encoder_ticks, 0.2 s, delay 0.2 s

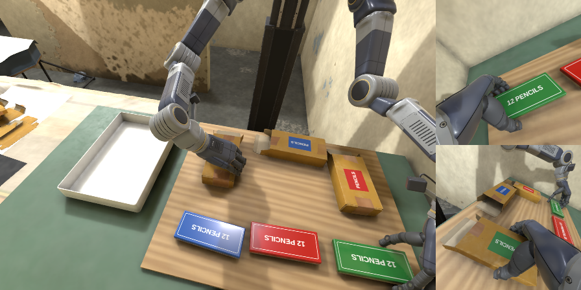R joints 23 56 -51 46 80 -97 -73, 514 -141 39, -29 -1 -96, -3 100 0, 89, tips 15 -7 124, 21 97 125, 4 97 125, -12 97 122, -28 100 105. L joints 10 55 14 35 14 -58 -19, 715 281 29, 1 -26 -97, -100 -3 0, 80, tips 15 0 125, 21 -95 125, 4 -95 125, -12 -94 122, -28 -92 108. Torso joints 580. Base. Camera 919 -87 547, -67 -12 -74, -20 98 3
2314,2686,1469,2570,2954,940,1212,89,15,-7,124,21,97,125,4,97,125,-12,97,122,-28,100,105,2165,2674,2208,2444,2211,1391,1830,80,15,0,125,21,-95,125,4,-95,125,-12,-94,122,-28,-92,108,580,0,0,2048

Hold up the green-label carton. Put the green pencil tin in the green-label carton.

2312,2683,1469,2564,2951,943,1209,73,14,15,127,21,91,127,4,96,126,-13,95,121,-28,100,105,2166,2676,2208,2434,2212,1400,1827,52,16,-13,124,21,-86,125,4,-88,125,-12,-86,121,-27,-86,109,580,0,0,2048
